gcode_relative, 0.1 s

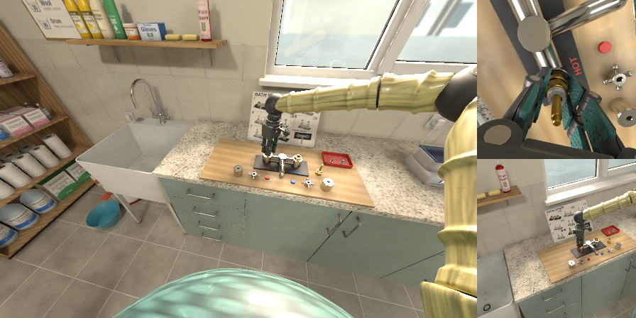R 784 -38 113, -1 0 -100, -75 66 0, 27. Base. Camera 133 12 612, 74 12 -66, 16 -99 0

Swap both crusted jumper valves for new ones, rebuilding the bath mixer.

G91 G1 X-0.2 Y-0.3 Z-0.1 A0.0 B-0.1 C-11.6 S0.0
